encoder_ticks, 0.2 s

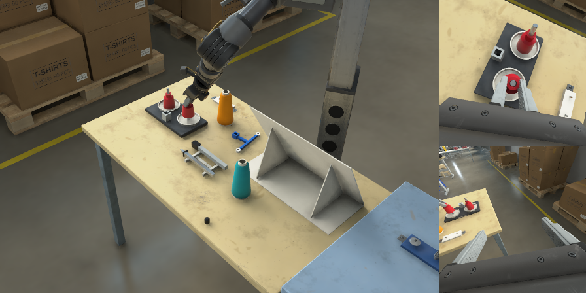R joints 6 61 -51 111 4 -5 -141, 462 -277 251, 69 58 -42, 67 -73 10, 110. L joints 45 52 -105 101 -1 -37 -96, 448 300 109, 50 -17 -85, -33 -94 0, 22. Torso joints 940. Camera -158 1782 1211, 23 -73 -64, -95 -31 1
2113,2743,1465,3306,2088,1994,443,110,2564,2641,852,3193,2031,1625,953,22,940

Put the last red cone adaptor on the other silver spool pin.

2112,2743,1465,3305,2089,1995,443,110,2541,2618,849,3145,2060,1646,939,13,940
